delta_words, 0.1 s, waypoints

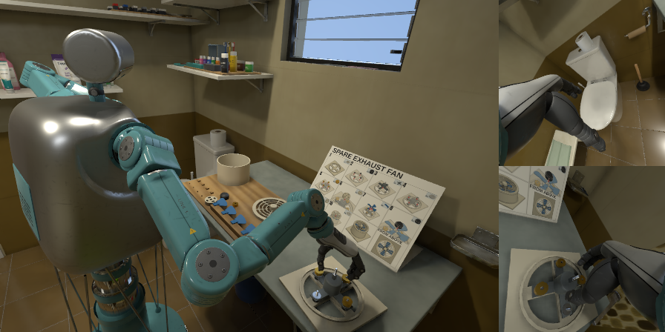R 253 529 499, 0 100 0, 95 0 -30, 58, tips 15 10 124, 24 83 126, 7 84 125. L -540 470 1222, 0 100 0, -28 0 -96, 96, tips 15 12 123, 21 -106 124, 4 -106 125. Base. Camera 627, 2 42 91, 100 -4 0

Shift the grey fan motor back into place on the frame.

R down 20 tipaway 0 close 1t499500500i500500500m500500500 L right 0 tipaway 0 B500500500
